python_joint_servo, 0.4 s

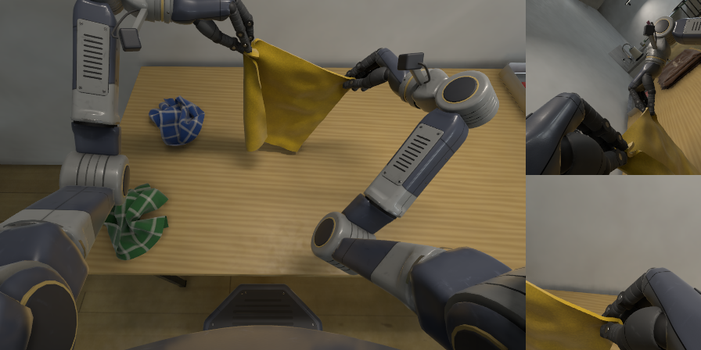R joints -18 34 45 106 26 -88 -3, 564 -192 1082, 32 60 -73, 95 -17 27, 0, tips 16 42 125, 21 53 126, 3 47 126, -12 47 122, -27 49 110. L joints 17 59 -21 74 86 -88 -54, 559 35 1175, 16 -53 -83, -4 84 -55, 0, tips 15 -40 125, 22 -50 126, 5 -49 126, -13 -47 122, -28 -49 109. Torso joints 635. Base. Head 0 60. Camera 101 0 1479, 49 0 -87, 0 -100 0
right.servo_j([-0.307, 0.600, 0.792, 1.850, 0.452, -1.541, -0.052])
right.gripper.move(0.000)
right.move_thumb(0.016, 0.042, 0.125)
right.move_index(0.021, 0.053, 0.126)
right.move_middle(0.003, 0.047, 0.126)
right.move_ring(-0.012, 0.047, 0.122)
right.move_little(-0.027, 0.049, 0.110)
left.servo_j([0.290, 1.029, -0.366, 1.299, 1.505, -1.541, -0.950])
left.gripper.move(0.000)
left.move_thumb(0.015, -0.040, 0.125)
left.move_index(0.022, -0.050, 0.126)
left.move_middle(0.005, -0.049, 0.126)
left.move_ring(-0.013, -0.047, 0.122)
left.move_little(-0.028, -0.049, 0.109)
torso.move(0.635)
base.move(0.000, 0.000, 0.000)
head.move(0.000, 1.050)

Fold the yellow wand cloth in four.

right.servo_j([-0.216, 0.751, 0.668, 1.925, 0.308, -1.712, -0.058])
right.gripper.move(0.001)
right.move_thumb(0.020, 0.082, 0.102)
right.move_index(0.019, 0.029, 0.115)
right.move_middle(0.005, 0.036, 0.119)
left.servo_j([0.291, 1.039, -0.393, 1.304, 1.476, -1.562, -0.961])
left.move_thumb(0.021, -0.079, 0.102)
left.move_index(0.018, -0.026, 0.114)
left.move_middle(0.005, -0.037, 0.119)
left.move_ring(-0.013, -0.048, 0.121)
head.move(-0.001, 1.051)
